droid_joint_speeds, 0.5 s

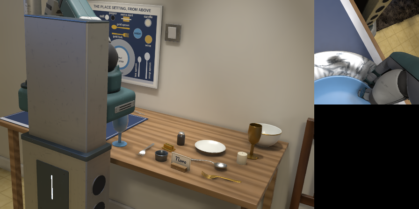R joints -70 45 119 16 -129, 244 371 40, 56 20 -81, -76 -26 -59, 0, tips 16 47 122, 20 59 125, 5 59 124. Torso joints 668. Base. Camera -804 -706 583, 84 46 -29, 50 -87 6

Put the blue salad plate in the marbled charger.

[0.00, -0.02, -0.01, 0.03, 0.00, 0.91, -0.007, -0.060, 0.025, 0.003, 0.045, 0.015, -0.001, 0.022, 0.006, 0.000, 0.000, 0.000, 0.000]
